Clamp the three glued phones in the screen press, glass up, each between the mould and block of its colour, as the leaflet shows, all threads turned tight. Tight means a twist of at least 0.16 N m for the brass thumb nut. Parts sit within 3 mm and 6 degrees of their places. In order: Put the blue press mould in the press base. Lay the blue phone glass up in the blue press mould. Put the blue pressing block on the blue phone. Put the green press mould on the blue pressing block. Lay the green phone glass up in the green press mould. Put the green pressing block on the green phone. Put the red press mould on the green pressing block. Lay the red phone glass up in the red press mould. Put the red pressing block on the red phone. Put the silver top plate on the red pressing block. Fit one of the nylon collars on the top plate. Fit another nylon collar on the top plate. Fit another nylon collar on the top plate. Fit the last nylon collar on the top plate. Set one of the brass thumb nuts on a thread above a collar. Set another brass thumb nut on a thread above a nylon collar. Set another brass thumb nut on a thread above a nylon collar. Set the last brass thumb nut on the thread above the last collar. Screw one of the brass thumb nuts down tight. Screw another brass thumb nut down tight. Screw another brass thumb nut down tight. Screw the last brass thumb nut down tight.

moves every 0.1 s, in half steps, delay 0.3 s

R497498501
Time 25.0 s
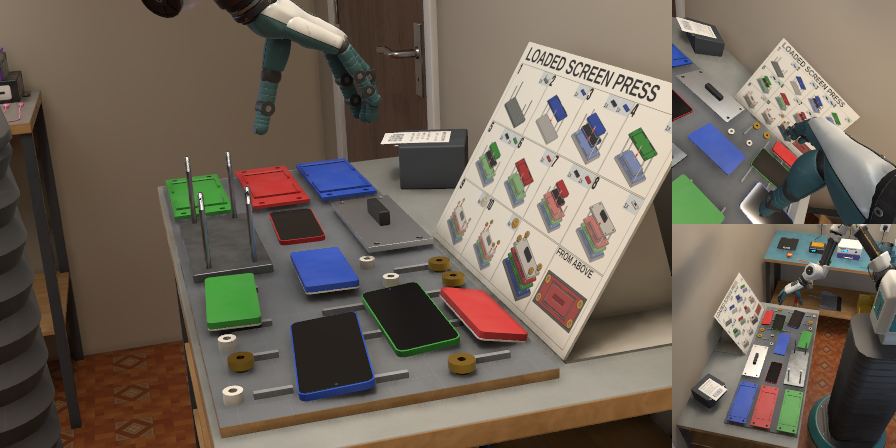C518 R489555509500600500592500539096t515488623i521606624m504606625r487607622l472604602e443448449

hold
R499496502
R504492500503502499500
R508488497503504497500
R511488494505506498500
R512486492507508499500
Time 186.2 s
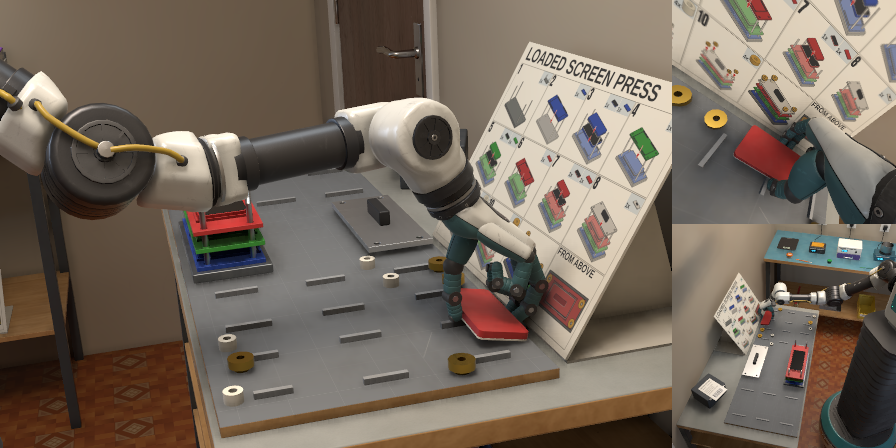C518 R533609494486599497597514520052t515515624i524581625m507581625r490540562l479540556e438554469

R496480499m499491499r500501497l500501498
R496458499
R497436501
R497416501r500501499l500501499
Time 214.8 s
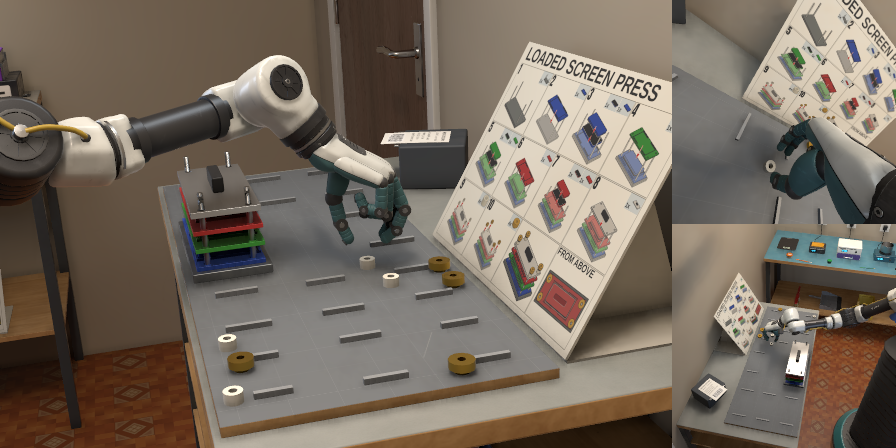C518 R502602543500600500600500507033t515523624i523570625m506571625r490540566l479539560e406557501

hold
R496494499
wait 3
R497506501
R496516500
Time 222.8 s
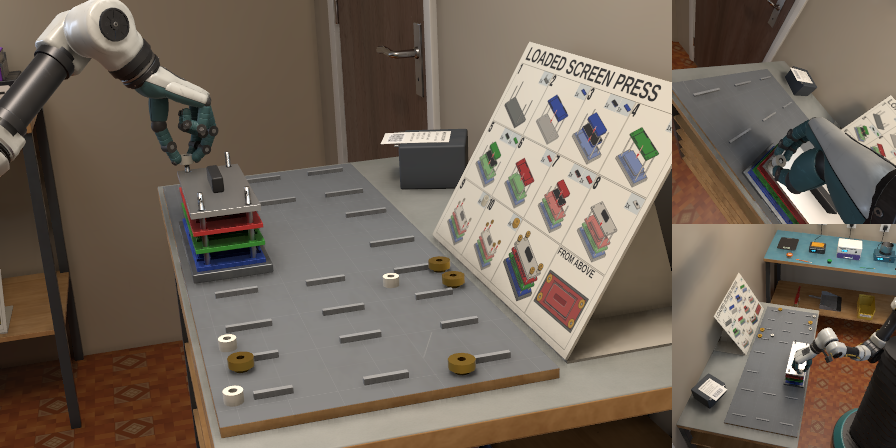C518 R438584589500600500583500555012t515533624i524560625m507560625r490542556l478541551e367575529

hold
hold
Rt501506499i499497499m500498499r500501500
Rt500499500i500499500m500499500r500500499
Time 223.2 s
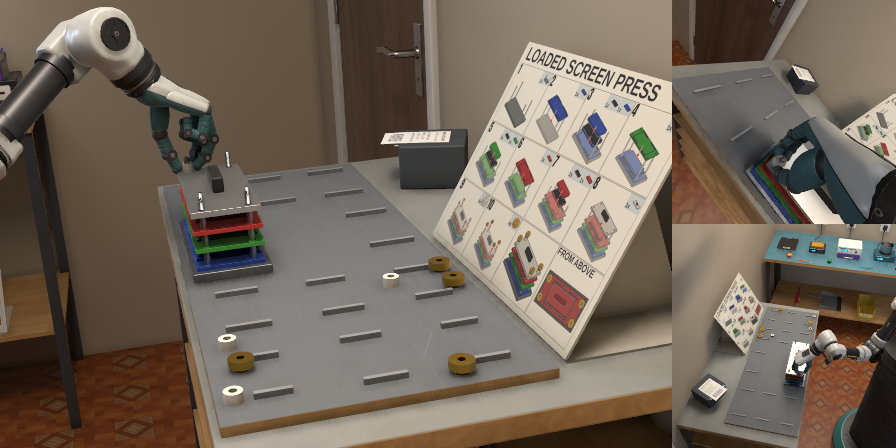C518 R438586589500600500583500555012t515533624i524560625m507560625r490542556l478541551e366575528

Rt500498500i500502500m500502500r500499500
Rt500496500i500504500m500504500r500499500
R496496499t500491500i500511500m500510500r500499502l500499502
Rt500493500i500509500r500499504l501498503
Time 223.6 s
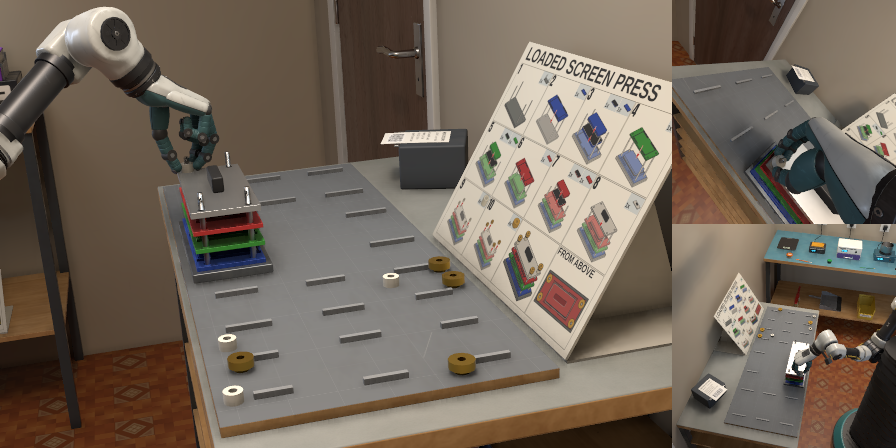C518 R438586590500600500583500555015t515531624i524561626m507561625r490542556l478541551e366575528

Rr500499507l500499505
Rl500499503
hold
Rr500500502l501500502
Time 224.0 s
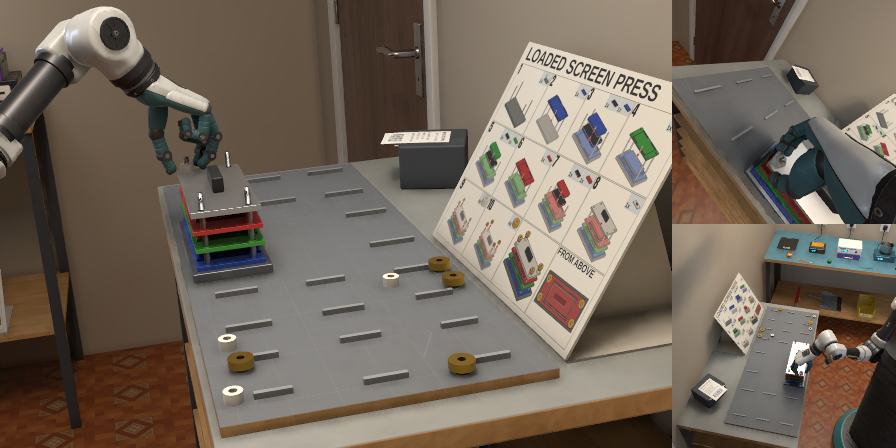C518 R437586589500600500583500555032t514523624i524570626m507570625r490540559l479540554e366575528

R497492501r500500502
R497484501
R500466500r500500501l500500502
R504446495
R522446478
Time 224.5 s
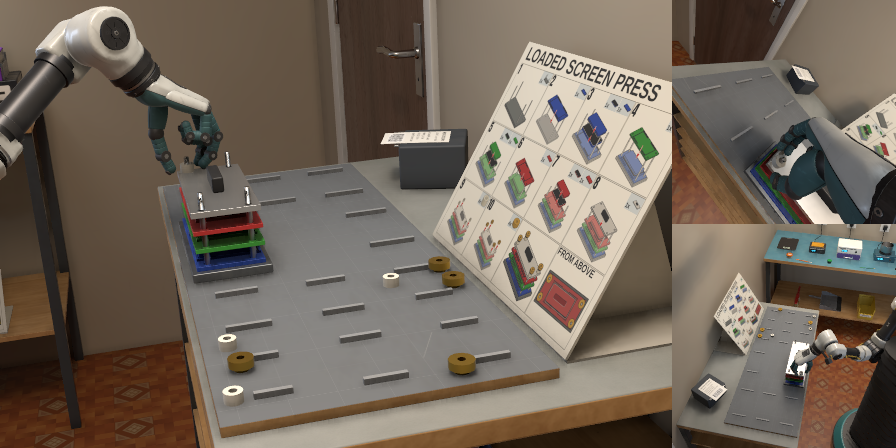C518 R437586589500600500583500555033t514523624i524571626m507571625r490540565l479539558e366575528

R549470453
R569490435
R577496425
R575496427
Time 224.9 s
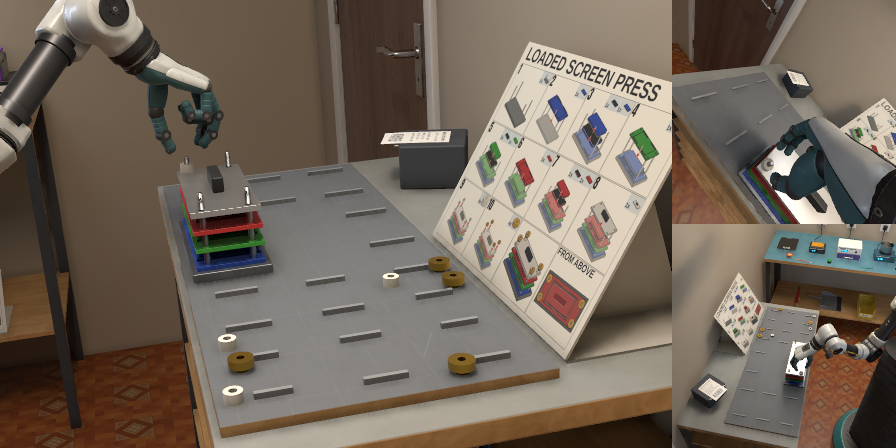C518 R440577588500600500583500555033t514523624i524571626m507571625r490540566l478539559e372573529

R574496428
R573496430
R573496430500500500500
R575496431
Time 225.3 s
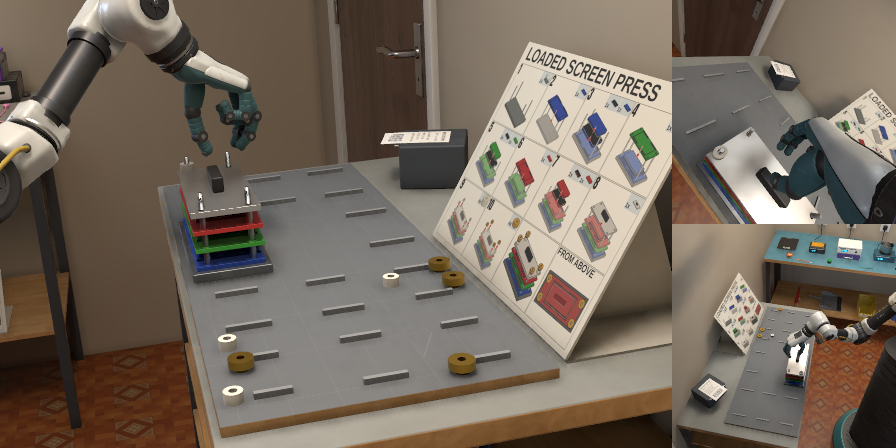C518 R456577573500600500583500555033t514523624i524571626m507571625r490540566l478539560e391569507

R575496431
R576496429
R576496429
R576496429
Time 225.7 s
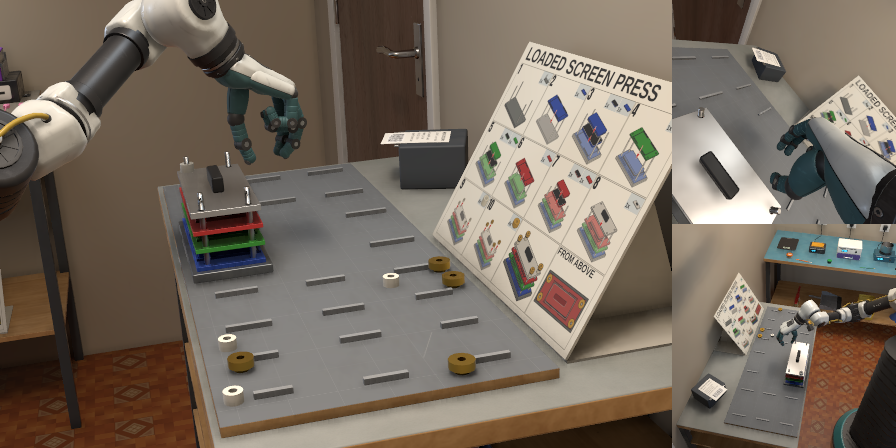C518 R472577558499600500583500556033t514523624i524571626m507571625r490540566l478539560e405556485

R576496429
R575500431
R574508433
R562532443
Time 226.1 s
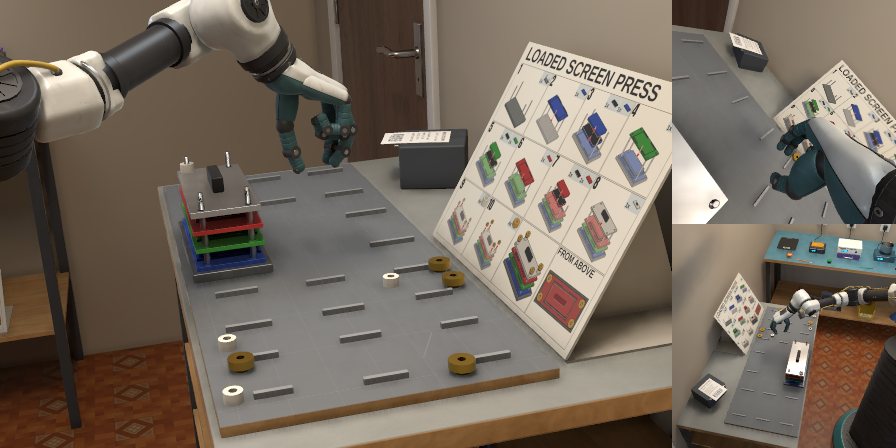C518 R489577543499600500583501555033t514523624i524571626m507571625r490540566l478539560e412541473

R542564459
R522586478
R505588493
R497572501
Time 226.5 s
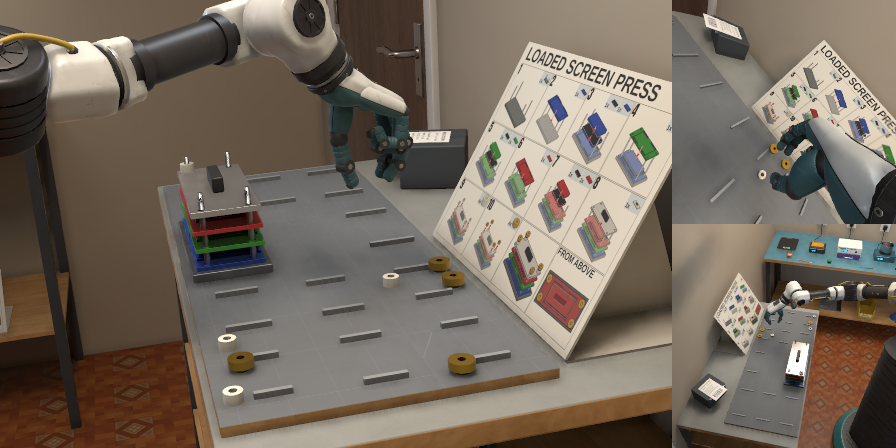C518 R505580529499600500583500555033t514523624i524571626m507571625r490540566l478539560e416536474

R495548502
R495524502
hold
hold
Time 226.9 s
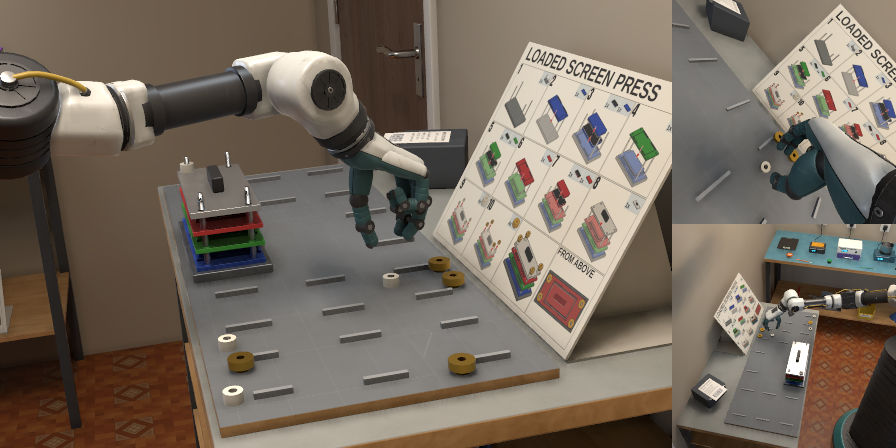C518 R508598526499600500583501555033t514523624i524571626m507571625r490540566l478539560e414544482

hold
hold
hold
R498506499
R498516499
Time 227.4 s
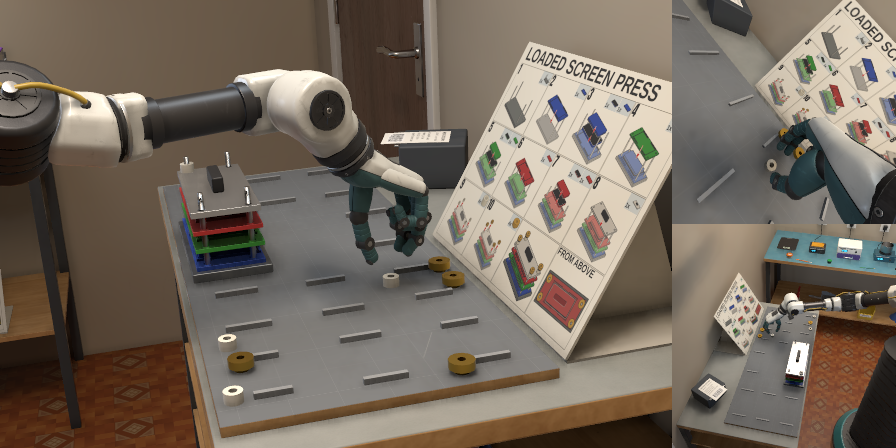C518 R508601526500600500583500555033t514523624i524571626m507571625r490540566l478539560e413546484

R497526501
R497530501
R496526500
R496518500
R496508499
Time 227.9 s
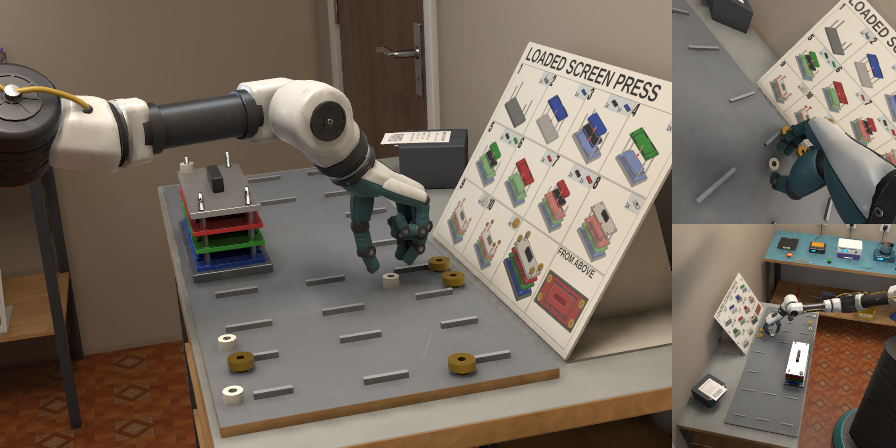C518 R508605526500600500583500555033t514523624i524571626m507571625r490540566l478539560e413547486

hold
hold
hold
hold
